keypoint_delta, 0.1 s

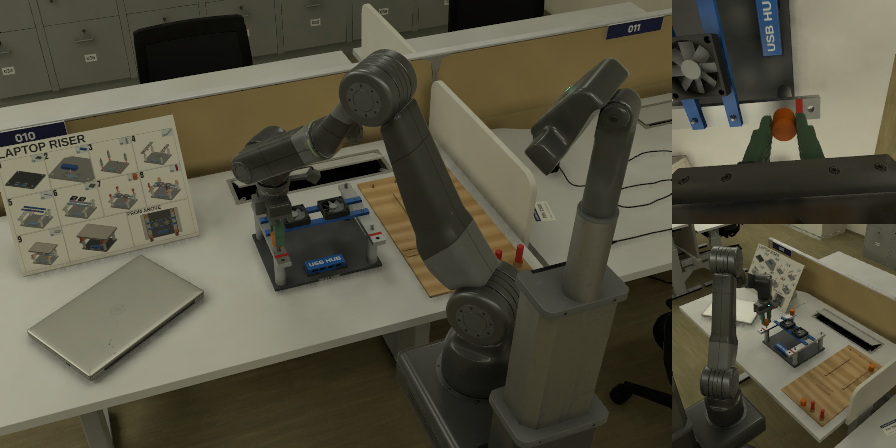R -148 1069 1357, 0 100 0, 33 0 -95, 25. Base. Camera 1213, -1 61 79, 100 2 0

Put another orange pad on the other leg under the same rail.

R500504500502500493497500508 B500500500
